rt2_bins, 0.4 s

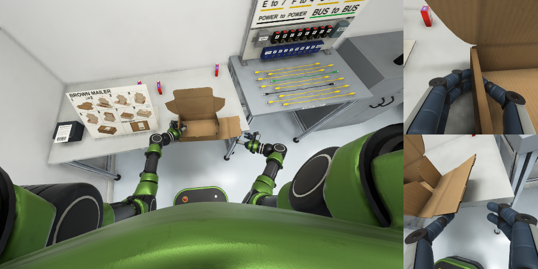R 458 -283 816, 76 31 -57, 21 -95 -24, 59, tips 0 -39 146, 12 37 146, -12 37 146. L 585 101 812, 83 -18 -53, -20 -98 2, 4, tips 0 17 143, 12 -5 146, -12 -3 147. Base. Camera 93 -5 1678, 42 -4 -91, -8 -100 0

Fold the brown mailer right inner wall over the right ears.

0 139 153 159 133 141 133 136 128 128 128 128 128 128 128 128 128 128 128 128 128 128 128 255 128 128 128 128 128 128 128 128 128 128 128 128
